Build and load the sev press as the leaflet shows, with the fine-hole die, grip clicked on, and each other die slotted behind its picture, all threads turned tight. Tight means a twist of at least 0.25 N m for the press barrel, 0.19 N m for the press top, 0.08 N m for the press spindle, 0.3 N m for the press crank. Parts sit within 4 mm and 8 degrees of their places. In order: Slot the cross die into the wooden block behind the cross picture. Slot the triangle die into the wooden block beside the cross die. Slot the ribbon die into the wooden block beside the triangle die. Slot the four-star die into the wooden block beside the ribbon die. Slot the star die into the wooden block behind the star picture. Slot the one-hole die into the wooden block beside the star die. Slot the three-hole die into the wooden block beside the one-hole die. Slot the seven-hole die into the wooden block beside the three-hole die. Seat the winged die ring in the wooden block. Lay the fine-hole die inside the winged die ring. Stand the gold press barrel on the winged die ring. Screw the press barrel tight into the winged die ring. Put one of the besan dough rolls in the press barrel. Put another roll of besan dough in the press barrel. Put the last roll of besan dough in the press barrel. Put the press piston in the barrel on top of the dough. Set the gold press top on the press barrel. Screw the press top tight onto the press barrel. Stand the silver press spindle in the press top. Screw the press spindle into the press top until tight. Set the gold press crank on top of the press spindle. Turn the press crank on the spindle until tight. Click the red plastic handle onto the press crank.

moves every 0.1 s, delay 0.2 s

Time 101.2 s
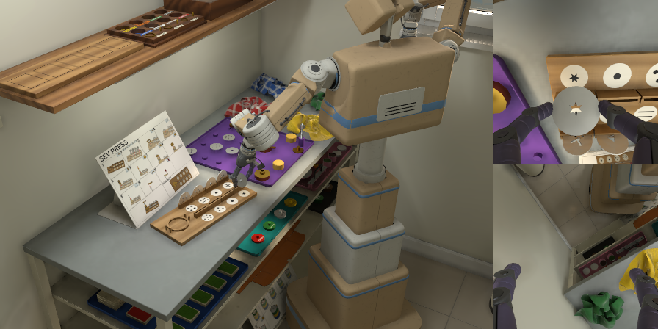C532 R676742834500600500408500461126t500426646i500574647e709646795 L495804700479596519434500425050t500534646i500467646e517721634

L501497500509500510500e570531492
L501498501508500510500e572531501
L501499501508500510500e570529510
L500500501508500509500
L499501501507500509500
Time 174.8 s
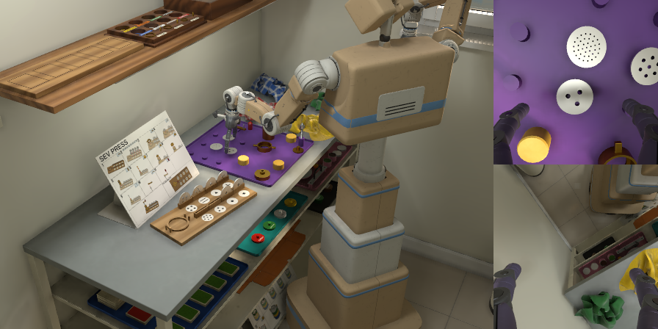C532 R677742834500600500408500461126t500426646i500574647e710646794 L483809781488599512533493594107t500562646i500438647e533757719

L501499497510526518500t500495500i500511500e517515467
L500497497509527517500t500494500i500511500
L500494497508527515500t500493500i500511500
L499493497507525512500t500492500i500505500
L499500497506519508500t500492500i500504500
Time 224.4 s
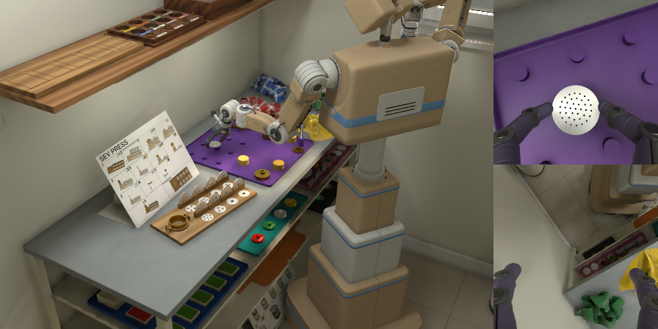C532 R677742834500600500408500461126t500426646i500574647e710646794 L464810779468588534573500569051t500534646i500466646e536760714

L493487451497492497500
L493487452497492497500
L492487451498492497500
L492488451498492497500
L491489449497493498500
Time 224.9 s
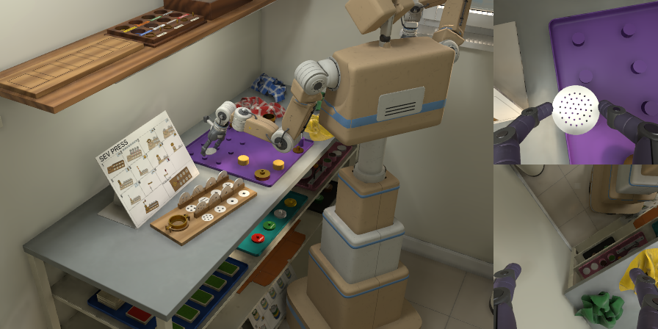C532 R677742834500600500408500461126t500426646i500574647e709646795 L460803751468592525560499580051t500534646i500466646e538763707

L491490450498493498500
L490491450498493498500
L490493449498493498500
L489494449498494498500
L489495450498494498500
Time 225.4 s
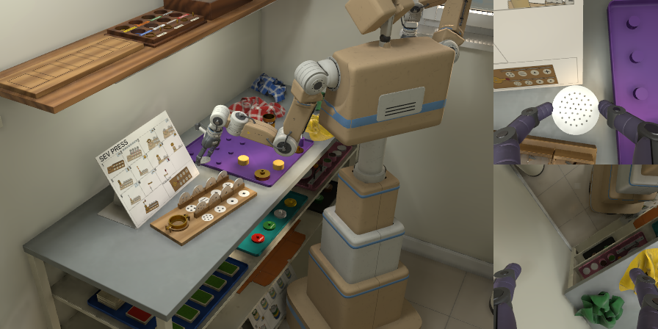C532 R677742834500600500408500461126t500426646i500574647e709646795 L455799724469593518549500587051t500534646i500466646e537764703

L489496450498494498500
L489498450498494498500
L489499450498494498500
L489499450498494499500
L488500449499494499500
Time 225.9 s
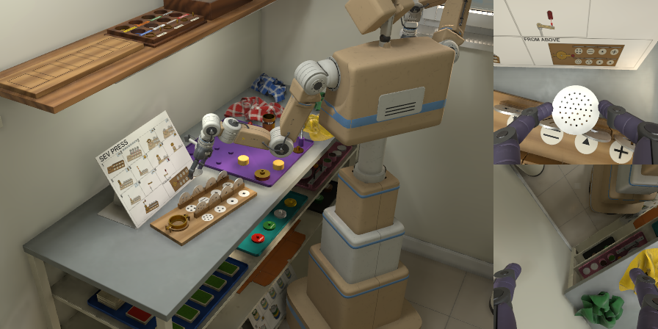C532 R677742834500600500408500461126t500426646i500574647e709646795 L449798700471595513540500591051t500534646i500466646e529762699

L489502450499494499500
L489503450499494499500
L489503451498495499500
L490504452499495499500
L491506454499494499500
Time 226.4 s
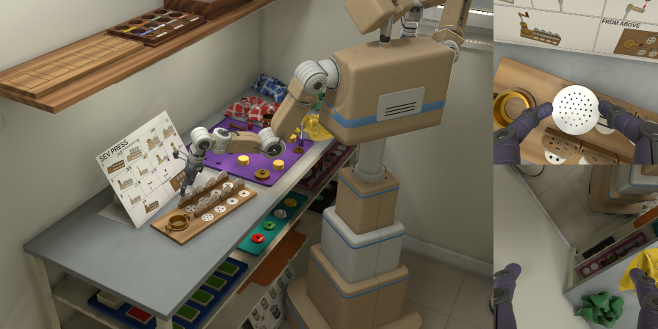C532 R677742834500600500408500461126t500426646i500574647e709646795 L442800673472596509530500595051t500534646i500466646e519757690

L492509459499494500500
L494511466499495500500
L497515477500496500500
L500516488500497500500e499497490
L501509496
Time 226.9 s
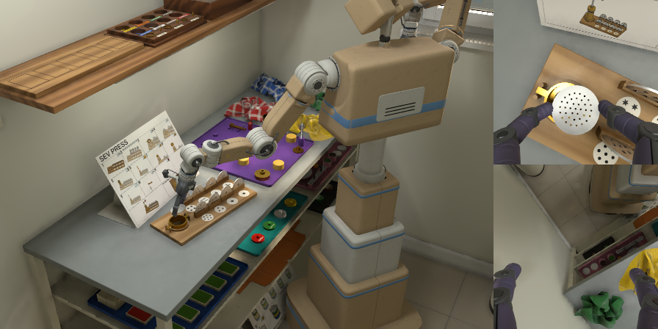C532 R676742834500600500408500461126t500426646i500574647e709646795 L437807651473596506521499598051t500534646i500466647e512752680

L502502499
hold
hold
hold
hold
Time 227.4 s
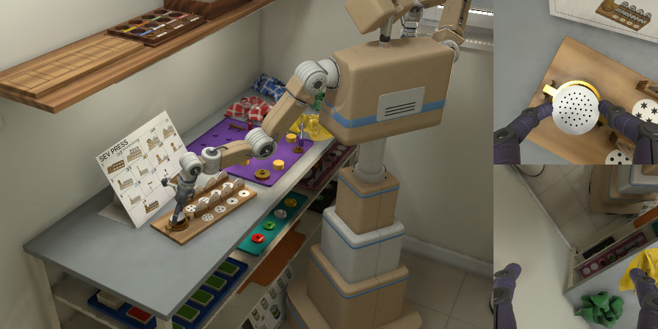C532 R676742834500600500408500461126t500426646i500574647e709646795 L437810650473596506520500598051t500534646i500466647e513752679

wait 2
L502497500
hold
L501498500
hold
L501499500
L501501500
L500503500
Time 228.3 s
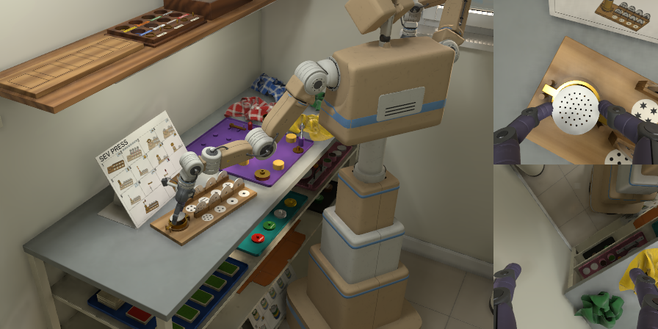C532 R676742834500600500408500461126t500426646i500574647e709646795 L437810650473596506520500598051t500534646i500466647e513752679

L500503500
L500501500499500500500
hold
hold
L502498499
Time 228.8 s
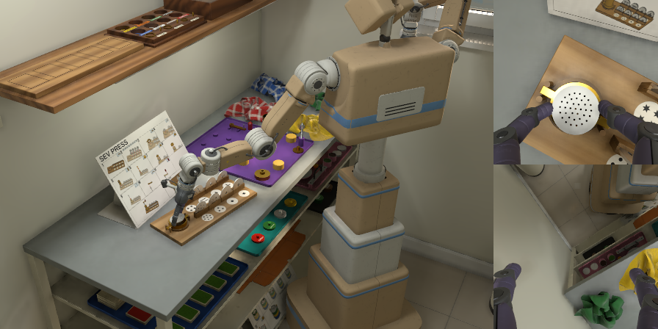C532 R676742834500600500408500461126t500426646i500574647e709646795 L437811650473596505520501598051t500534646i500466647e512752679

hold
hold
L502499499
hold
hold
hold
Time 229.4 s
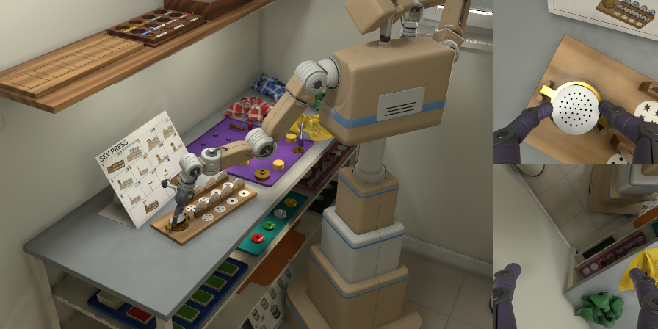C532 R676742834500600500408500461126t500426646i500574647e709646795 L437811650473596505520501598051t500534646i500466646e513752679

Lt500494499i500509498
Lt500499500i500501500
Lt500502500i500498500
Lt500504500i500496500
Lt500504500
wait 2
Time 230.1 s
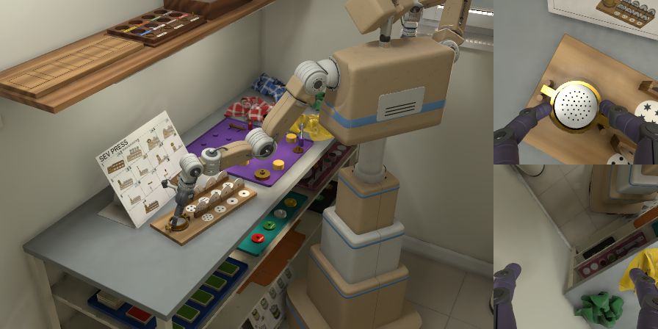C532 R676742834500600500408500461126t500426646i500574647e709646795 L437812650473596505520501598060t500539646i500462646e513752679

Li500499500
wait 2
L502484502501501500500t500503500i500496500
L503472507501503500500
L508474526502507499500
L514482547502510498500i500499500
L517488558502510499500t500501500
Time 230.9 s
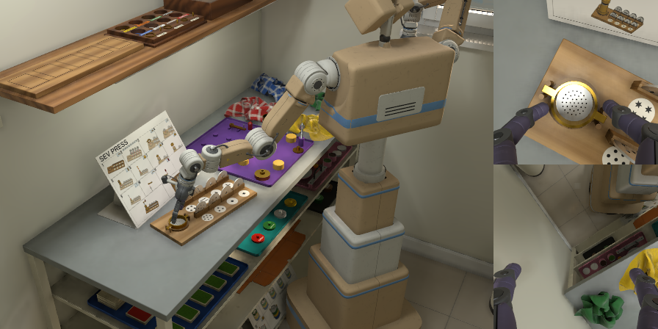C532 R676742834500600500408500461126t500426646i500574647e709646795 L438804653473596506523500597066t500542646i500459646e514753682

L518492561502509499500
L519494561503508499500
L520494560503507500500
L521494561503507500500
L522495561502507500500
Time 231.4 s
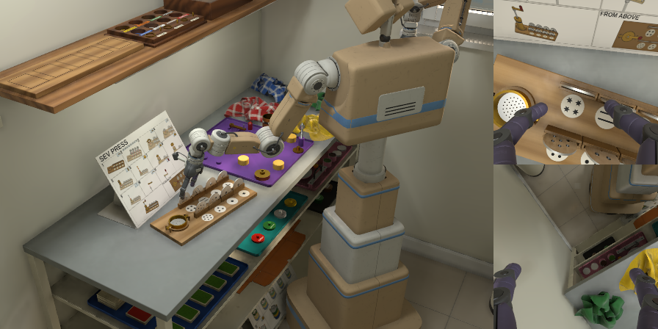C532 R677742834500600500408500461126t500426646i500574647e709646795 L447799684476596513538497592068t500543646i500458646e525760697

L522495559502507500500
L523494559503507500500
L523494557503507500500
L524494557502507501500
L526493558502507501500
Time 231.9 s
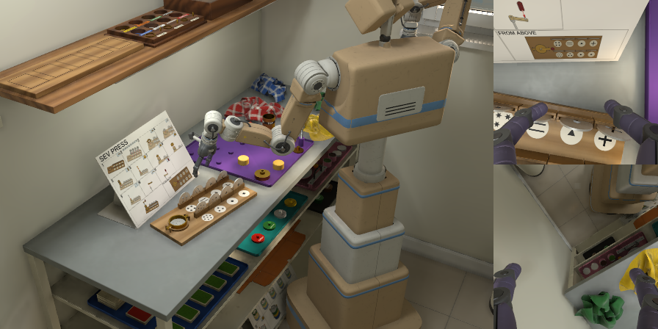C532 R677742834500600500408500461126t500426646i500574647e709646795 L458797716477596519549495587068t500543646i500458646e536763705

L527492557503507501500e514501512
L528492556503508501500
L529491556503508501500
L530491554503508501500
L531490553503508501500
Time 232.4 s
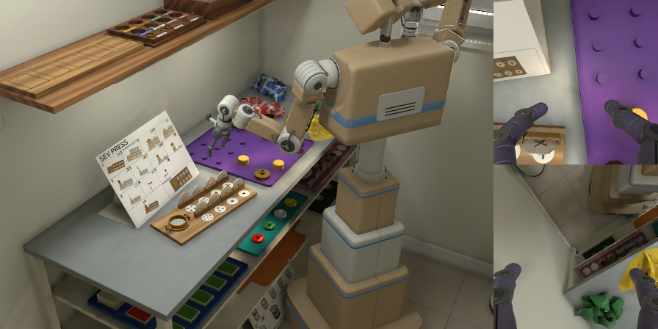C532 R677742834500600500408500461126t500426646i500574647e709646795 L474792750478594525561494579068t500543646i500458646e543764708

L532490552503508501500
L534489552503508501500
L536489552503509502500
L536488550503509502500
L538488549504509502500
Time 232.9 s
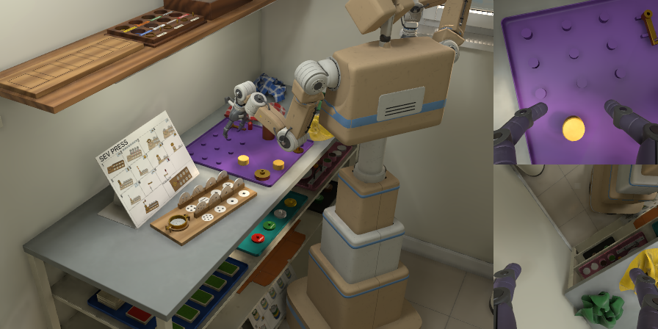C532 R677742834500600500408500461126t500426646i500574647e709646795 L492787779479593531572493569068t500543646i500458646e542763712

L540487549504510503500
L541488547504512503500
L542489544504513503500
L543492541505515505500
L540497536505517506500
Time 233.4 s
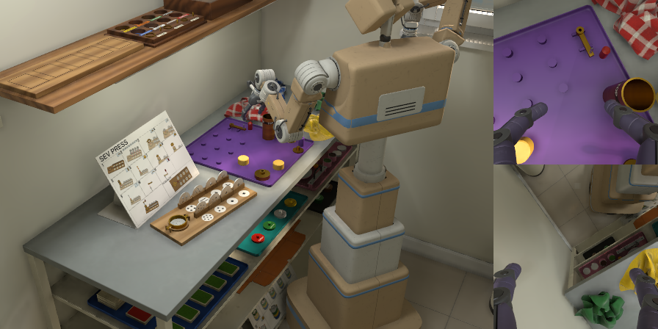C532 R677742834500600500408500461126t500426646i500574647e709646795 L514781805480589540585495553068t500543646i500458646e541759722

L527507524504515505500
L513514510504511504500
L504511502503507502500
hold
hold
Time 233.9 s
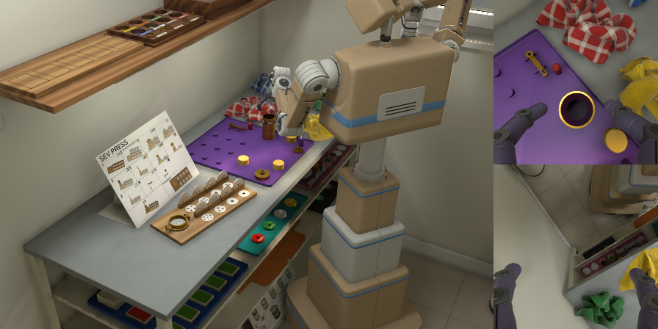C532 R677742834500600500408500461126t500426646i500574647e710646794 L526784816482585549594500533068t500543646i500458646e542758723

hold
hold
hold
L498499498
hold
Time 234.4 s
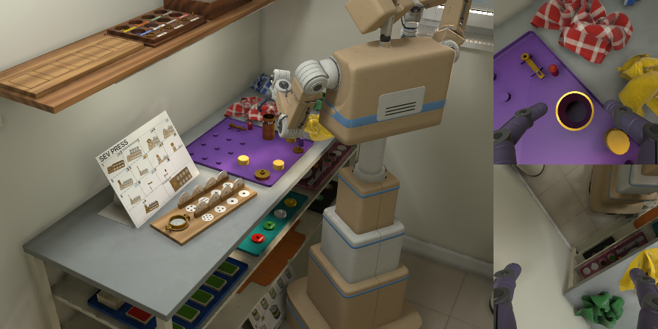C532 R677742834500600500408500461126t500426646i500574647e709646794 L526785817483585550595500532068t500543646i500458646e543758723

hold
L499499498
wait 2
L499505498
L499512498
L499516498
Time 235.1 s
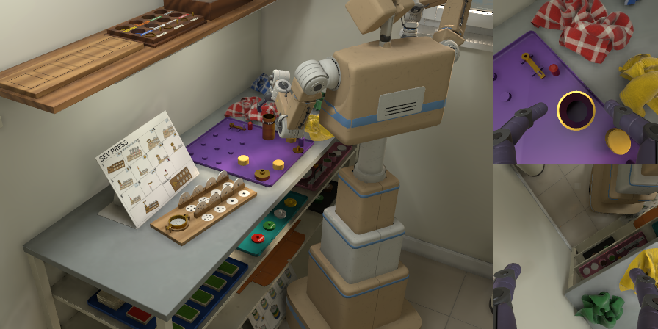C532 R677742834500600500408500461126t500426646i500574647e709646794 L526787816483585550595500532068t500543646i500458646e543758723

L499516498
L499516498e494500497
L499516498
L499515498
L500514498
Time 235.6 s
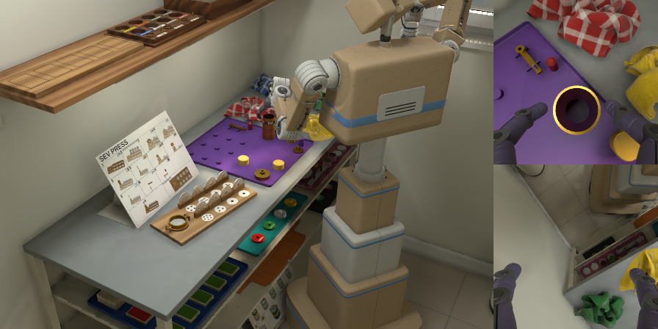C532 R677742834500600500408500461126t500426646i500574647e709646794 L525796816483585550595500532068t500543646i500458646e541759720

L500514498
L500514498
L500513498
L500510499
L499506498
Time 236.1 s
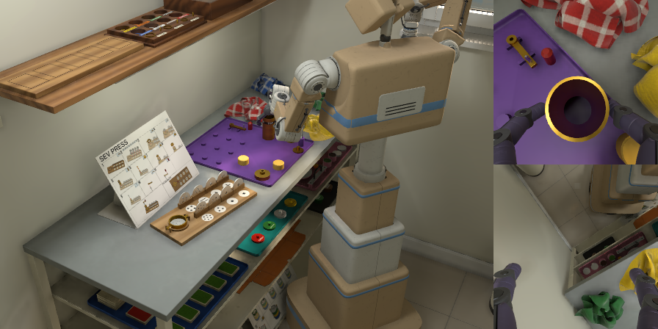C532 R677742834500600500408500461126t500426646i500574647e710646795 L526804816483585550595500532068t500543646i500458646e540760719

L499501498
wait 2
L501498499t500495500i500505500
L501498500
L501498500t500495500i500505500
Lt500495500i500505500
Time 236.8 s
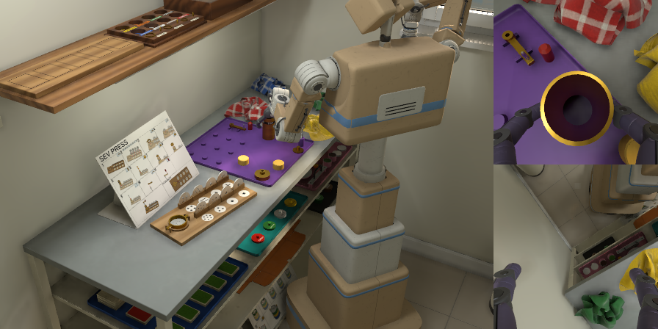C532 R677742834500600500408500461126t500426646i500574647e709646795 L526805816483585550595500532063t500540646i500460646e540760718

Lt500495500i500505500
Lt500495500i500501500
Lt500495499i500508499
Lt500485496i500524494
L499498498t500476493i500537488
L499494498t500474492i500539486
L499490498t500472491i500540485
L500484499
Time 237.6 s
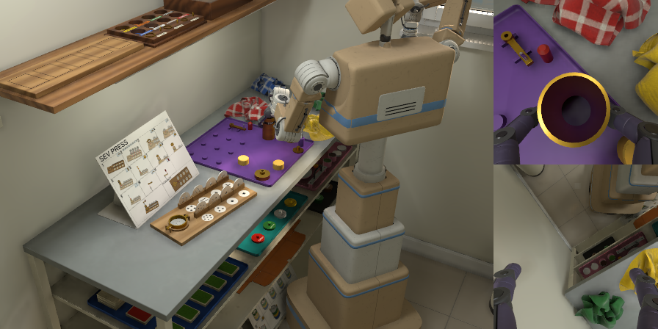C532 R677742834500600500408500461126t500426646i500574647e709646794 L526805816483585550595500532051t500534646i500466646e540760718

L501482499
L501483499
L500487499
L499492499
hold
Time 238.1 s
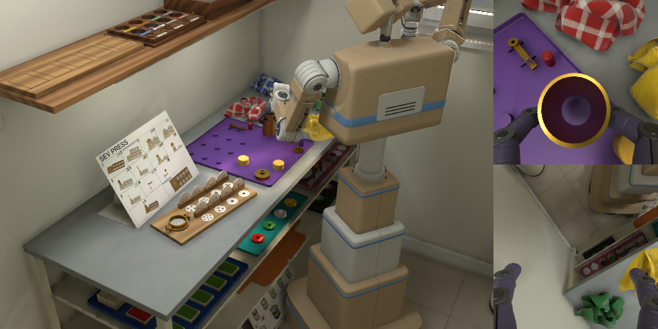C532 R677742834500600500408500461126t500426646i500574647e710646794 L526798816483585550595500532051t500533646i500466646e541760719

L500497498
hold
L499497496500499500500
L492497485498494500500
L484496472497489500500
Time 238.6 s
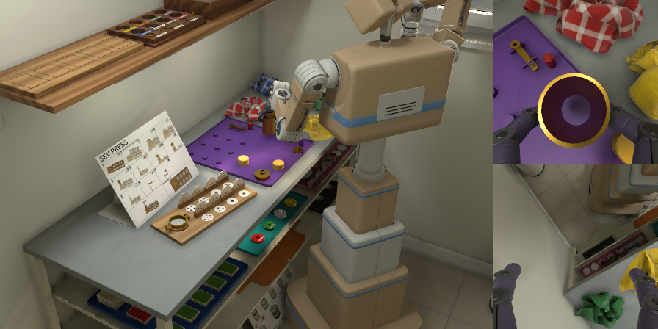C532 R677742834500600500408500461126t500426646i500574647e710646794 L526798816483585550595500533051t500533646i500466646e541760719

L475496460496484501500
L470496453495481501500
L465495449495480501500
L464494449496480500500
L464494450497481500500
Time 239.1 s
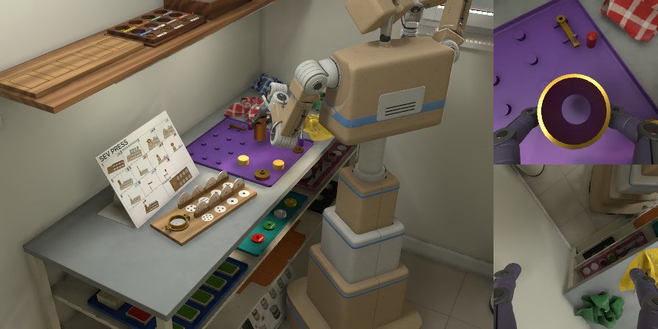C532 R677742834500600500408500461126t500426646i500574647e710646794 L512796795470588537582504558051t500533646i500466646e533762707

L464494450497482501500
L463492449498481501500
L463491449499481501500e492498474
L465491449499482501500e495498475
L465491448499483501500
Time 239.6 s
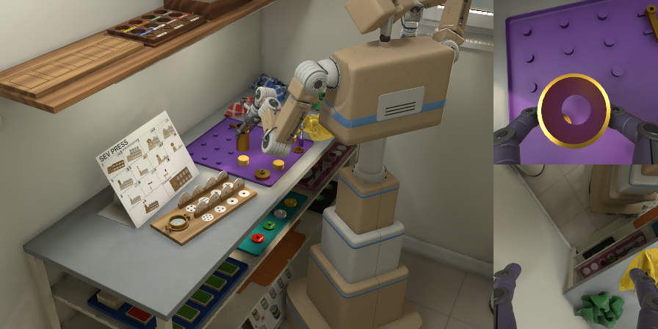C532 R677742834500600500408500461126t500426646i500574647e709646795 L492794769459589522558506582051t500533646i500466646e528761692

L466490448499483501500
L467489448499483501500
L468488447500483501500
L470489447500483501500
L470489446500483501500
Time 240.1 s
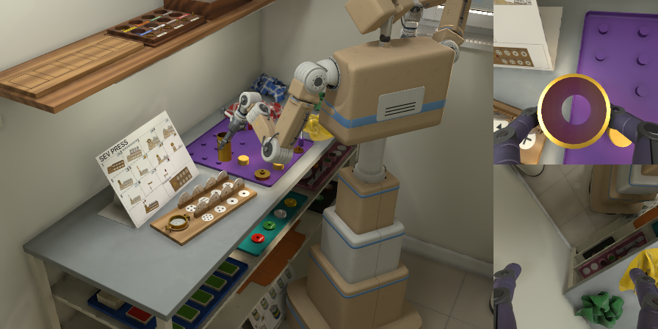C532 R677742834500600500408500461126t500426646i500574647e709646795 L474790741454589509530506595051t500533646i500466646e528761679

L470489445501483501500
L472489444501483501500
L474489444501483501500
L475490444501483501500
L476490443501483500500
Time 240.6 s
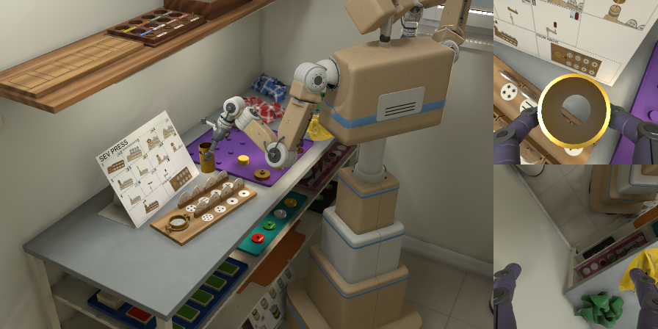C532 R677742834500600500408500461126t500426646i500574647e709646795 L458785712453588497500504600051t500533646i500466646e531761673

L477492442501482500500
L478494441502482500500
L479495439502481500500
L481497441502481500500
L482501440501479499500
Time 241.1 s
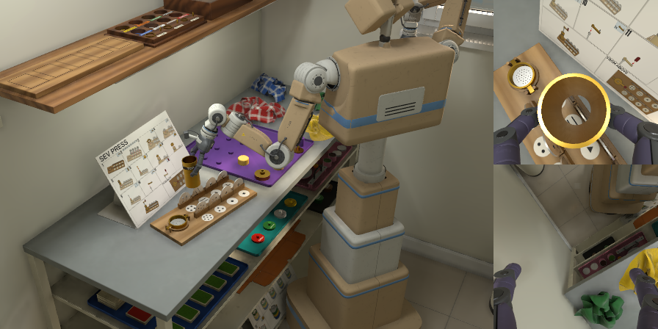C532 R676742834500600500408500461126t500426646i500574647e709646795 L446783682458590487469499595051t500533646i500466646e529760673

L484506441502477497500
L486512446502475496500
L489517454502474496500
L494519471501480497500
L499517488500488498500
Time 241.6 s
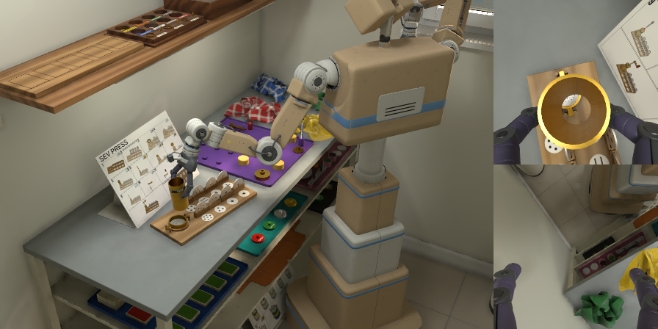C532 R676742834500600500408500461126t500426646i500574647e709646795 L437790653472593476432499573051t500533646i500466646e517753672

L501508497
L502500500
L502498500500500500500
hold
hold
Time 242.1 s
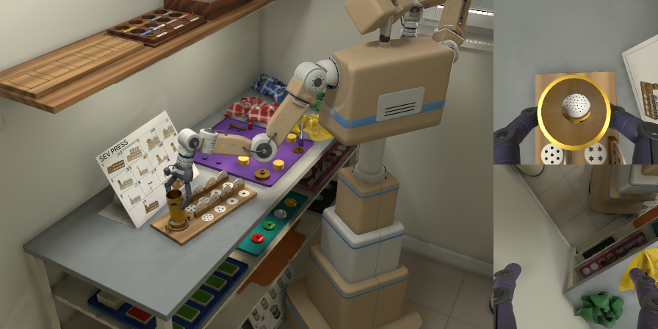C532 R677742834500600500408500461126t500426646i500574647e709646795 L437795650477593473425500566051t500533646i500466646e515752673

hold
hold
L503496500
hold
L503497500
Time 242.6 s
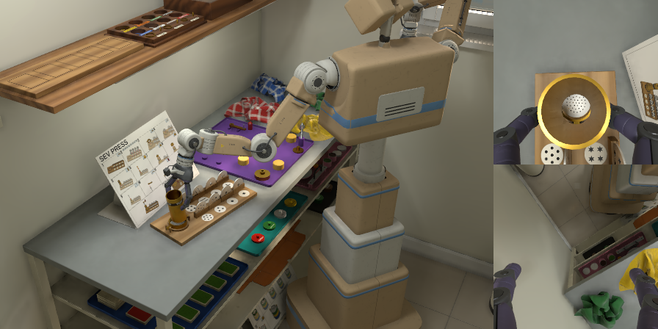C532 R676742834500600500408500461126t500426646i500574647e709646795 L437795650477593473425500566051t500533646i500466646e515752673

hold
hold
L501496500
L500496499
L498497497501500499500
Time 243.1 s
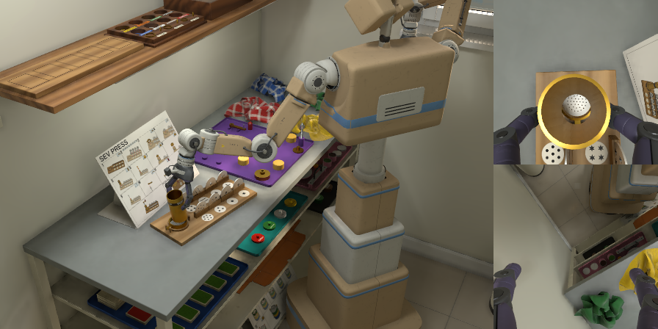C532 R676742834500600500408500461126t500426646i500574647e709646795 L437795650477593473425500566051t500533646i500466646e516752672

L497498495502500498500
L497498495503500498500
L497498496
hold
hold
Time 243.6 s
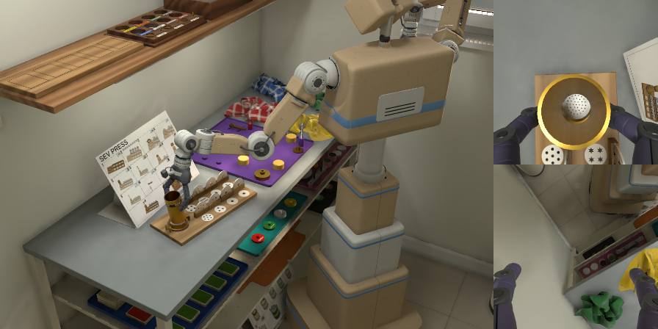C532 R676742834500600500408500461126t500426646i500574647e709646795 L435796648479595476425500566051t500533646i500466646e512750674

hold
hold
L502499499501500500500
L503501499
L502500499
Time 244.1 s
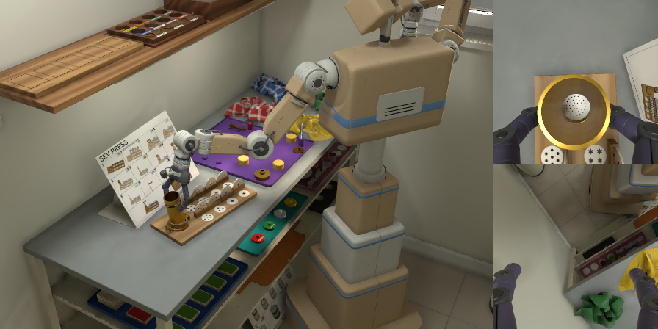C532 R676742834500600500408500461126t500426646i500574647e709646795 L435796648479595477425500566051t500533646i500466646e512750674

L501499499
L500498498
L500498498
L500498499499500501500
L501498500498500502500
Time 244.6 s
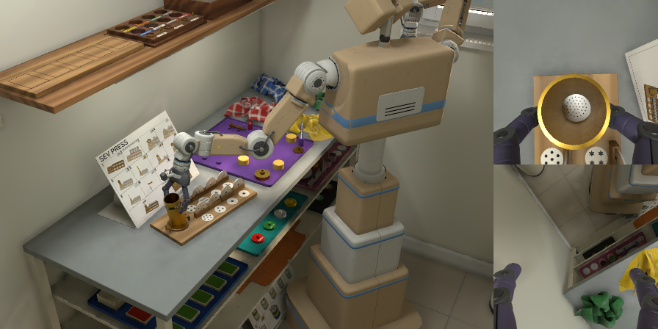C532 R676742834500600500408500461126t500426646i500574647e709646795 L435797648479595477425499566051t500533646i500466646e512750674

L503498501496500503500
L504499502495500504500
L505499503495500505500
L506499505495500505500
L506499504494500505500
